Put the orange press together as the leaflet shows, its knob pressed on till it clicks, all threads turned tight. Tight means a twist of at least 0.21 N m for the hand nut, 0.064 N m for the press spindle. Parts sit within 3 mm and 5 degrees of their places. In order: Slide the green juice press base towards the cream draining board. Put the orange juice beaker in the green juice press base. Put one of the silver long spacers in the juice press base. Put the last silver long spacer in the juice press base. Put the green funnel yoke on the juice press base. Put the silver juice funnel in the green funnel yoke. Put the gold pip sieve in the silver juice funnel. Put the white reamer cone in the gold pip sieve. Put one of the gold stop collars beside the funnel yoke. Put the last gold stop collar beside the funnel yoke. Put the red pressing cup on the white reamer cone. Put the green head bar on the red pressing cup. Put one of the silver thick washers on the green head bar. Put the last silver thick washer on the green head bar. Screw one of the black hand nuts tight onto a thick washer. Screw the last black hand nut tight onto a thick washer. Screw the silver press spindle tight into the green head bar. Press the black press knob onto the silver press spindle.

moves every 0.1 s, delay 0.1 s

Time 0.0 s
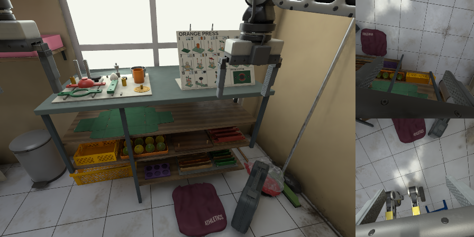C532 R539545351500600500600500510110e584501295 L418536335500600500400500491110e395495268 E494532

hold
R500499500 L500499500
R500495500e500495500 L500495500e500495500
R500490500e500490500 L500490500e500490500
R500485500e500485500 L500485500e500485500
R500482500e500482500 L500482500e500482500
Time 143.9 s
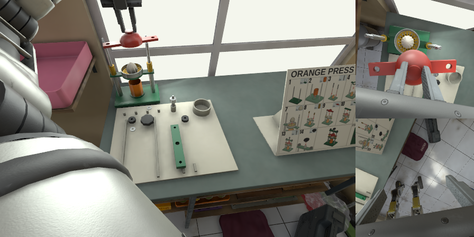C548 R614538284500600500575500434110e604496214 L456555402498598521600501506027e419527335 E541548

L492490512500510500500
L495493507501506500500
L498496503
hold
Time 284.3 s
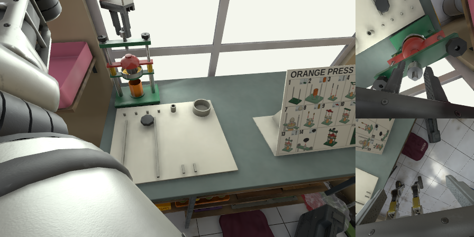C548 R614538284500600500575500434110e604496214 L449564410500600500412500547036e432517340 E541548

L500499500500447500500e500497498
L500500500500447500500
L500500500500447500500
L500500500500447499500
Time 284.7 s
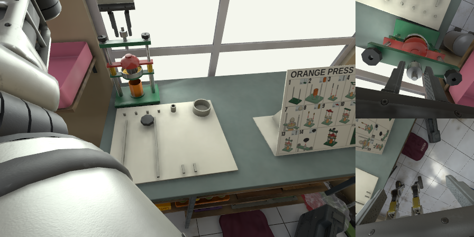C548 R614538284500600500575500434110e604496214 L449564410500600500409500459036e433517340 E541548

L499500500500446499500
L500500500500446500500e500497499
L500500500500447500500
L501500500500447500500
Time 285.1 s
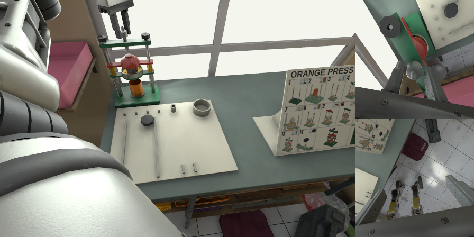C548 R614538284500600500575500434110e604496214 L449564410500600500466500406036e433517340 E541548

L500501500500446500500
L500500500500447500500
L500500500500451500500e500497498
L500500500500469500500
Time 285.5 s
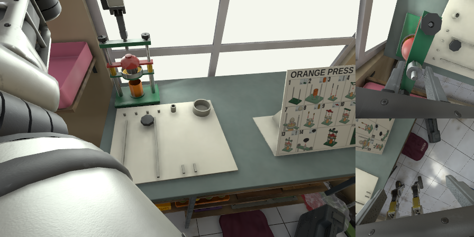C548 R614538284500600500575500434110e604496214 L449564410500600500542500409036e433517340 E541548

L500499500500489500479
hold
L500500500500504500500
L500501500500523500500
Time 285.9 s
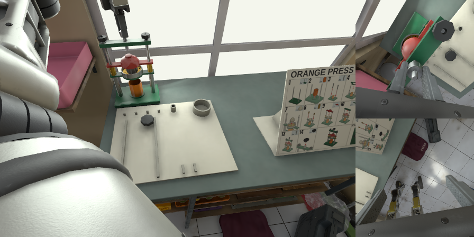C548 R614538284500600500575500434110e604496214 L449564410500600500551500414026e433516340 E541548

L500501500500542500500
L500501499500551500500
L500501499500553500500
L500501499500554500500e499500500
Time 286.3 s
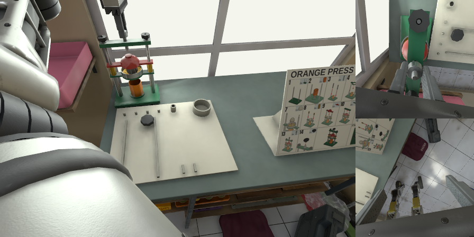C548 R614538284500600500575500434110e604496214 L449564410500600500491500400026e433517340 E541548

L500501499500554500500
L500501499500553500500
L500501499500553500500
L500501499500554500500e499499499
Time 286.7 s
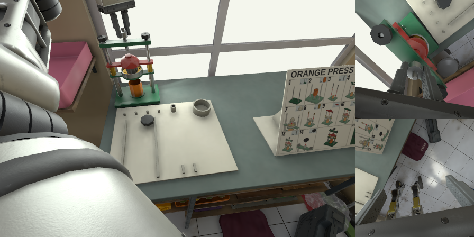C548 R614538284500600500575500434110e604496214 L449564410500600500422500437026e433517340 E541548

L500501499500554500500
L500501499500553500500
L500501499500553500500
L500501499500554500500
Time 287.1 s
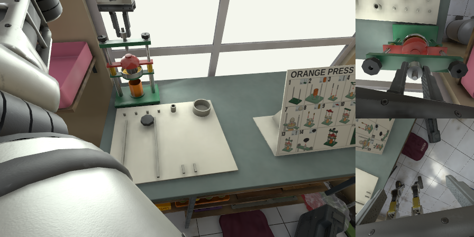C548 R614538284500600500575500434110e604496214 L449564410500600500401500513026e433518340 E541548

L500501499500554500500e499499499
L500501499500553500500
L499501499500553500500
L499501499500554500500
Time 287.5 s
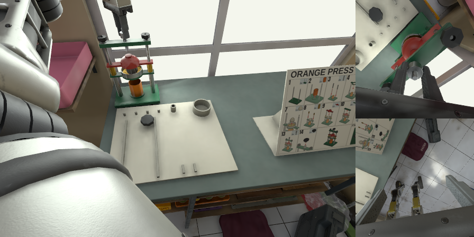C548 R614538284500600500575500434110e604496214 L449565410500600500441500580026e433518340 E541548

L499501499500554500500
L499501499500553500500e498498498
L499501499500553500500
L499501499500554500500
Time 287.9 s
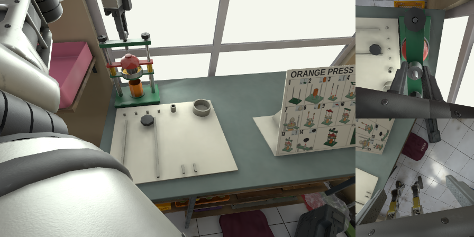C548 R614538284500600500575500434110e604496214 L449565410500600500517500599026e432518340 E541548

L499501499500554500500
L499501500500553500500
L499501500500553500500
L499501500500553500500e499498498
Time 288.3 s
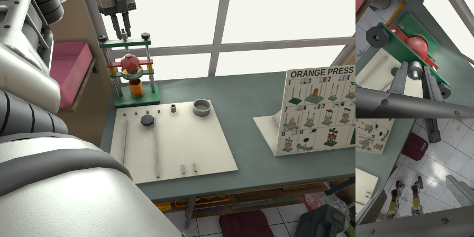C548 R614538284500600500575500434110e604496214 L449565410500600500583500556026e432519340 E541548

L500501500500550500500
L500501500500531500500
L500500500500511500500
hold
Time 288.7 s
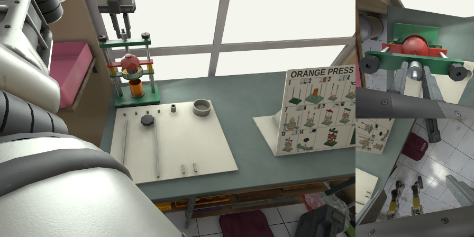C548 R614538284500600500575500434110e604496214 L449565410500600500600500502026e432519340 E541548

hold
L500500500500500500510
L500500500500496500500
L500500500500477500500
L500500500500457500500
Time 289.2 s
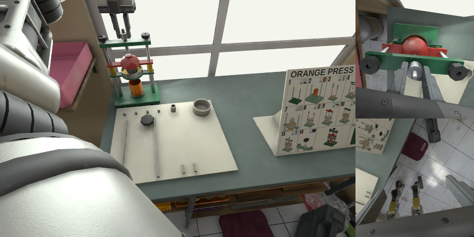C548 R614538284500600500575500434110e604496214 L449565410500600500600500503026e432519340 E541548

L500501500500448500500
L500501500500447500500e499498498
L500501500500447500500
L500499500500447500500
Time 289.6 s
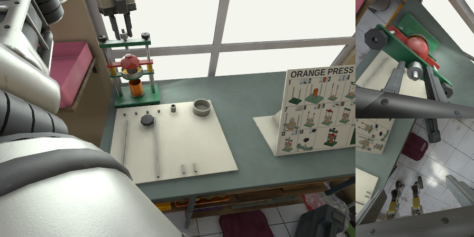C548 R614538284500600500575500434110e604496214 L449566410500600500574500568036e432519340 E541548

L500500500500446500500
L500500500500446500500
L500500500500447500500e500497499
L500500500500447500500
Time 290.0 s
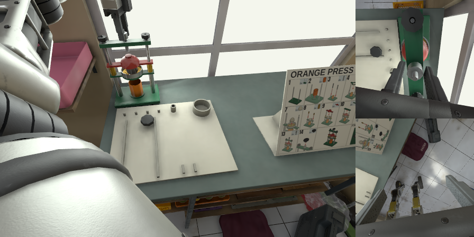C548 R614538284500600500575500434110e604496214 L449565410500600500492500600036e432518340 E541548

L500499500500447500500
L500500500500446500500
L500501500500446500500
L500500500500447500500e500498499
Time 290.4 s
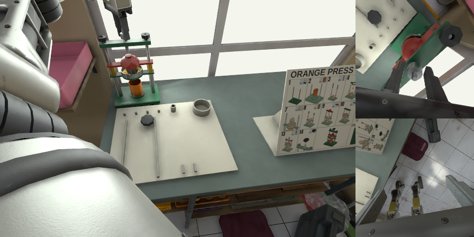C548 R614538284500600500575500434110e604496214 L449565410500600500429500571036e432518340 E541548

L500500500500447500500
L500499500500447500500
L500500500500447500500
L500501500500446500500e500497499
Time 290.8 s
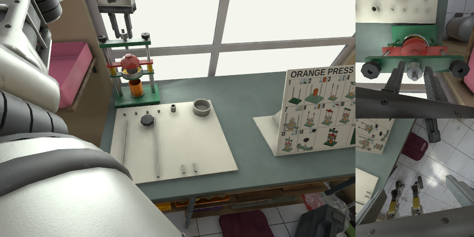C548 R614538284500600500575500434110e604496214 L449565410500600500400500498036e432518340 E541548

L500500500500446500500
L500499500500447500500
L500500500500447500500
L500501500501446500500
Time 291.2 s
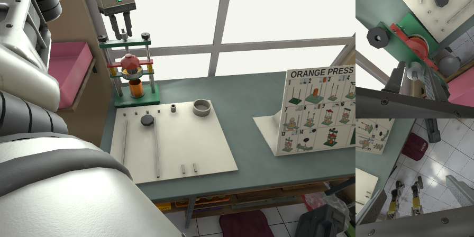C548 R614538284500600500575500434110e604496214 L449565410500600500432500427036e433518340 E541548

L500500500501446500500e498497499
L500500500500447499500
L500499500500447499500
L500500500500450500500
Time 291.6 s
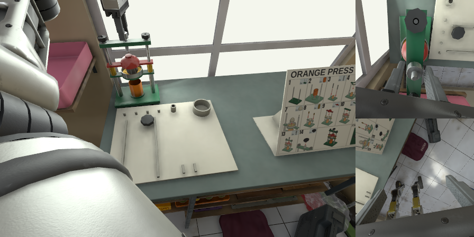C548 R614538284500600500575500434110e604496214 L449565410500600500506500400036e432517340 E541548

L500500500500469500500
L500500500500489500479
hold
L500500499500505500500
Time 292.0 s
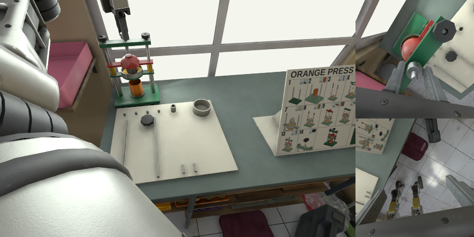C548 R614538284500600500575500434110e604496214 L449565410500600500551500414026e432517340 E541548

L500501499500523500500
L500501499500542500500e500497500
L500501499500552500500
L500501499500554501500
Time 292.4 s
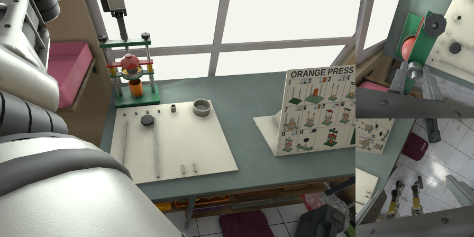C548 R614538284500600500575500434110e604496214 L449565410500600500521500402026e432517340 E541548

L500501499500554501500
L500501499500555500500
L500501499500555500500
L500501499500554501500e500499500
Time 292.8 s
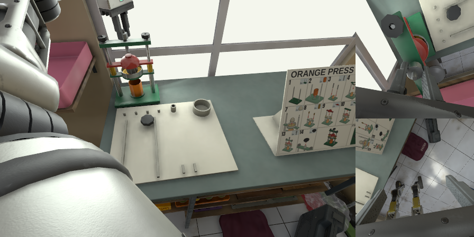C548 R614538284500600500575500434110e604496214 L449565410500600500444500417026e432518340 E541548

L500501499500554500500
L500501499500555500500
L500501499500555500500
L500501499500554500500e500499501
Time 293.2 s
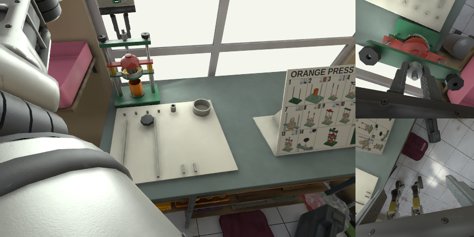C548 R614538284500600500575500434110e604496214 L449566410500600500402500483026e432518340 E541548

L500501499500554500500
L500501499500555500500
L500501499500555500500
L500501499500554500500
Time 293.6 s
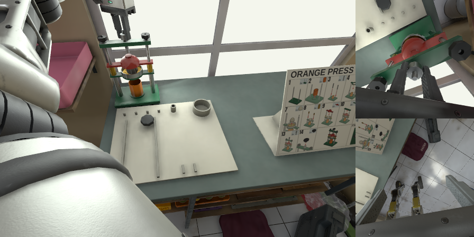C548 R614538284500600500575500434110e604496214 L449566410500600500419500559026e432518340 E541548

L500501499500554500500e499499499
L500501499500555500500
L500501499500555500500
L500501499501554500500
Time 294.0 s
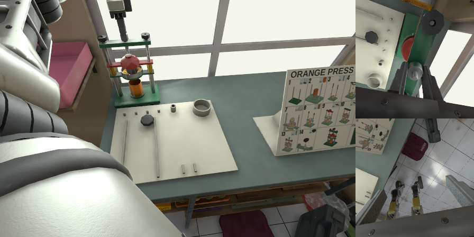C548 R614538284500600500575500434110e604496214 L449566410500600500487500599026e432519340 E541548

L500501499501554500500
L500501499500555500500e499499499
L500501499500555500500
L500501499500554500500
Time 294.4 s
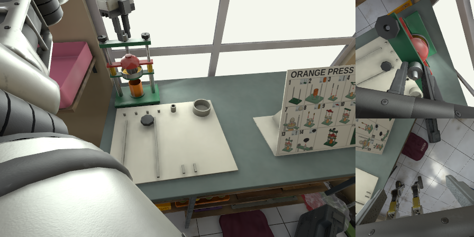C548 R614538284500600500575500434110e604496214 L449567410500600500563500578026e432519340 E541548

L500501499500554500500
L500501499500551500500
L500501499500533500500
hold
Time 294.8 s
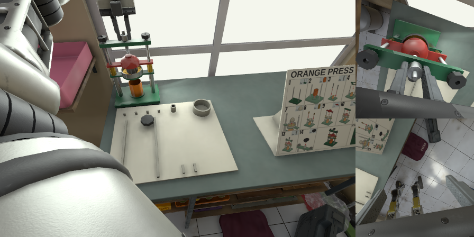C548 R614538284500600500575500434110e604496214 L449567410500600500599500511026e432520340 E541548

hold
hold
L500500500500500500510
L500500500500496500500e500496498
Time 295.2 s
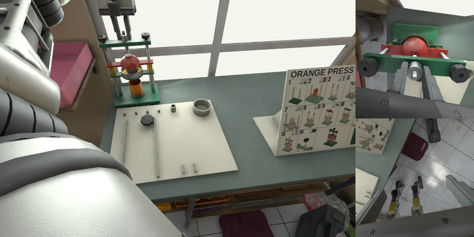C548 R614538284500600500575500434110e604496214 L449567410500600500600500501026e432520340 E541548

L500500500500478500500
L500500500500459500500
L500501500500450500500
L499500500500448500500
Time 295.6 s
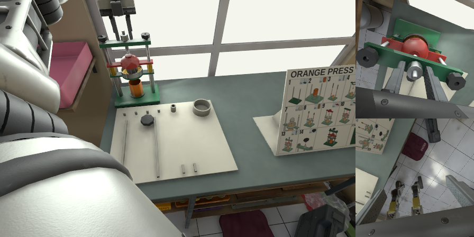C548 R614538284500600500575500434110e604496214 L449567410500600500595500532036e432519340 E541548

L499500500500448500500
L500500500500448500500e499498498
L500500500500448500500
L500500500500448500500
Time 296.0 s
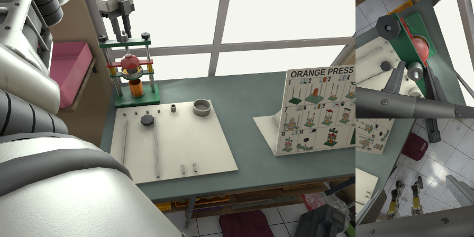C548 R614538284500600500575500434110e604496214 L448567410500600500544500590036e432519340 E541548

L500500500500448500500
L500500500500448500500e500497499
L500500500500448500500
L501500500500448500500
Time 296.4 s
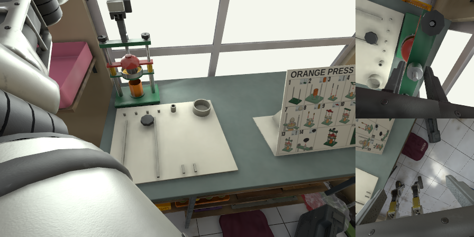C548 R614538284500600500575500434110e604496214 L448567410500600500468500595036e432519340 E541548

L500500500500448500500
L500500500500448500500
L500500499500448500500e499497499
L500500499500452500500
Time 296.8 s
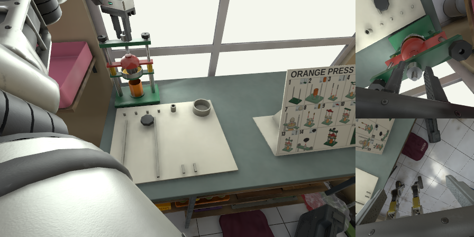C548 R614538284500600500575500434110e604496214 L449567410500600500407500536036e432519340 E541548

L500500500500470499500
L500500500500489500479
L500500500500499500500
L500500500500505500500
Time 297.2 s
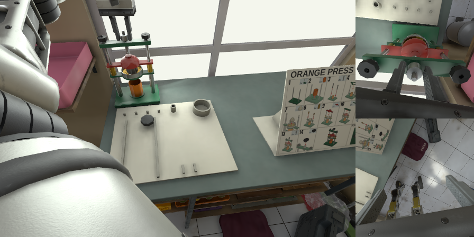C548 R614538284500600500575500434110e604496214 L449567410500600500400500499026e432518340 E541548

L500500500500523500500
L500500500500542500500
L500500500500551500500
L500500500500553500500e500498499
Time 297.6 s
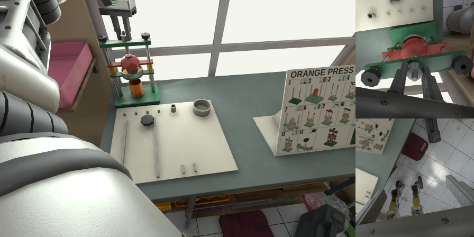C548 R614538284500600500575500434110e604496214 L449567410500600500405500532026e432519340 E541548

L500500500500553500500
L500500500500553500500
L500500500500553500500
L501500500500554500500
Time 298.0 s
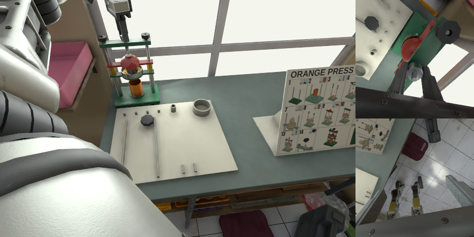C548 R614538284500600500575500434110e604496214 L449568410500600500466500594026e432519340 E541548

L501500500500554500500e500499498
L501500499500553500500
L501500499500553500500
L501500499500553500500
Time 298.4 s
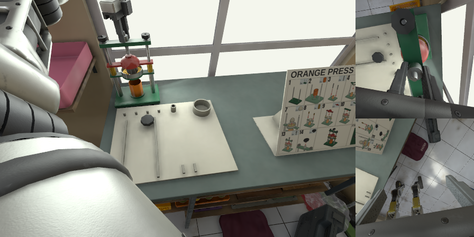C548 R614538284500600500575500434110e604496214 L449568410500600500535500594026e432519340 E541548

L500500499500554500500
L500500499500550500500e499498498
L500500499500531500500
L500500499500511500500
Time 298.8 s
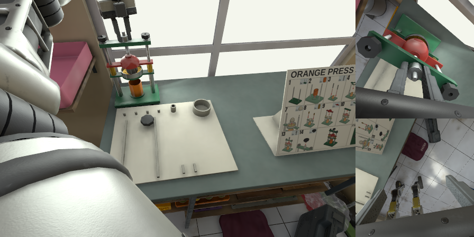C548 R614538284500600500575500434110e604496214 L449568410500600500593500536026e432519340 E541548

hold
hold
L500500499500507500500
L500500499500514500500
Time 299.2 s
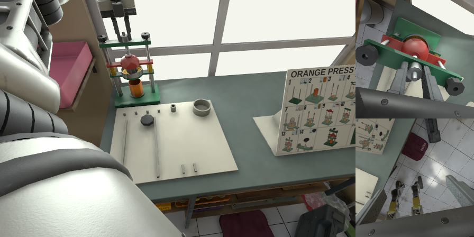C548 R614538284500600500575500434110e604496214 L449568410500600500595500531026e432519340 E541548

L500500499500510500500
hold
L500500498500501500500
hold
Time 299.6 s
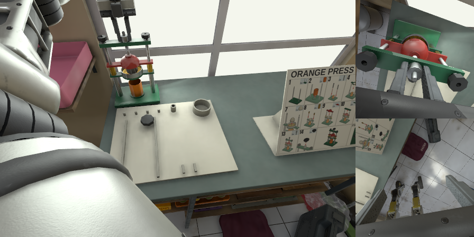C548 R614538284500600500575500434110e604496214 L449568410500600500598500519026e432519340 E541548

hold
L500500499500499500510
L500500499500496500500
L500500499500485500500
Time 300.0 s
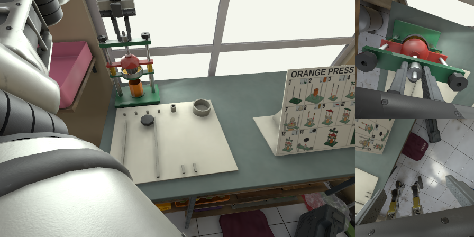C548 R614538284500600500575500434110e604496214 L449568410500600500598500519036e432519340 E541548

L499500500500473500500
L499500500500466500500
L500500500500467500500
L500500500500480500500
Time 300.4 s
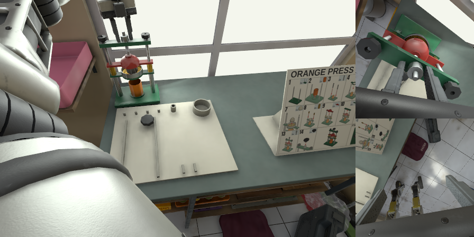C548 R614538284500600500575500434110e604496214 L448568410500600500586500551036e432520340 E541548

L500500500500494500479
hold
L500500499500503500500
L500500499500515500500
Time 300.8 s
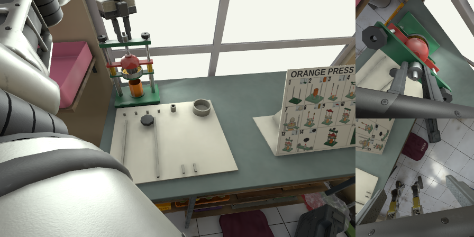C548 R614538284500600500575500434110e604496214 L449568410500600500576500565026e431520340 E541548

L500500499500525500500
L500500499500519500500e499497499
L500500499500508500500
hold
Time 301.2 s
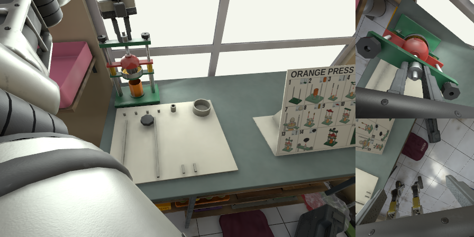C548 R614538284500600500575500434110e604496214 L449568410500600500589500546026e431520340 E541548

hold
L500500500500502500510
hold
hold
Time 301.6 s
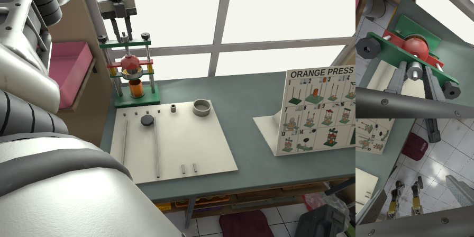C548 R614538284500600500575500434110e604496214 L449568410500600500589500545036e432520340 E541548

hold
L500500498
L504497491
L508495483
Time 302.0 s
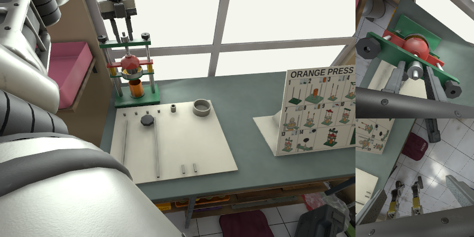C548 R614538284500600500575500434110e604496214 L449568409500600500590500544036e431520340 E541548

L509497479501495501500
L509500478501490501503
L509504478501486502500
L508508478501484502511
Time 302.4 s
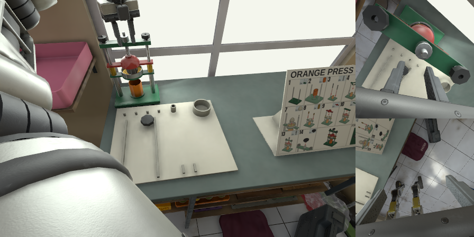C548 R614538284500600500575500434110e604496214 L453567400499600502585500553039e422521336 E541548

L509514479501483502500
L510520480501482502508
L512527480501482502500
L513532480501482502508
